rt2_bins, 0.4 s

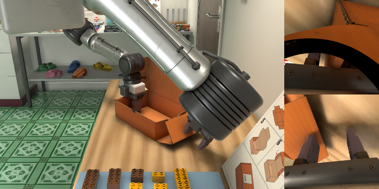R 388 -201 40, -8 41 -91, 16 -90 -41, 56. L 332 124 22, 0 0 -100, 18 -98 0, 36. Base. Camera -119 -817 510, 43 82 -39, 88 -47 -1

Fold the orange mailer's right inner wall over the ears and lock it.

0 122 163 143 182 138 129 103 128 128 128 128 128 128 157 128 128 128
